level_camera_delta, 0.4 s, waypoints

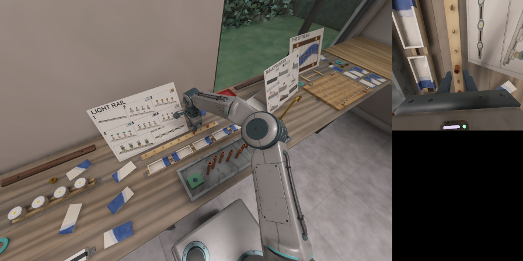R -16 649 487, 1 100 0, -50 1 87, 29. Base. Head 60 54. Camera 716, 0 81 58, 100 0 0

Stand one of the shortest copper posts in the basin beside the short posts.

R500543499499500500500 B500500500
